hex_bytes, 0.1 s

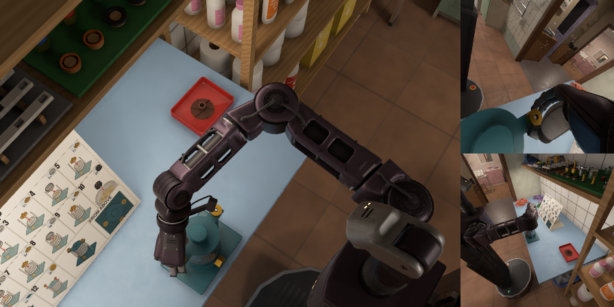R -104 1135 253, 0 100 1, -10 2 -100, 22, tips 12 22 104, 20 56 105, 5 56 105, -8 34 54, -18 33 49. Base. Camera 1305, 1 91 41, 100 -1 0

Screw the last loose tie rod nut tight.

8008008008068009D2EB18008008008008008008008008008008008008038007F0800800800
